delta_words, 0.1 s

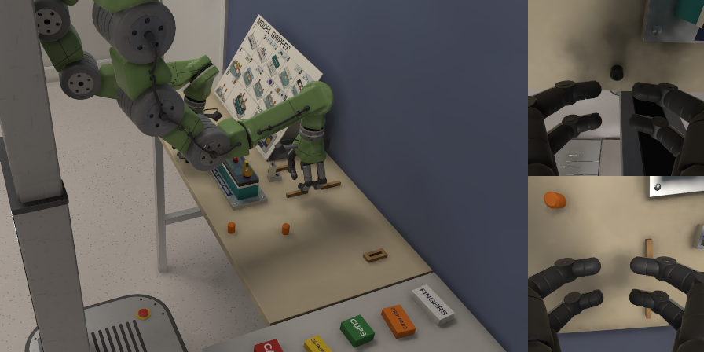R 176 965 1252, 0 100 0, -35 0 94, 26, tips 19 -21 131, 18 21 131, -18 21 131, -18 -21 131. L -154 1015 1422, -19 98 -9, 42 0 -91, 27, tips 18 22 130, 18 -21 131, -18 -22 131, -18 22 130. Base. Camera 1050, 5 60 80, 100 -8 0

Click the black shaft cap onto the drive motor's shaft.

R right 0 close 1t500501500i500499500m500500500r500500500 L left 1 down 8 near 1 ccw 1 open 1t500500500i500500500m500499500r500499500 B500500500
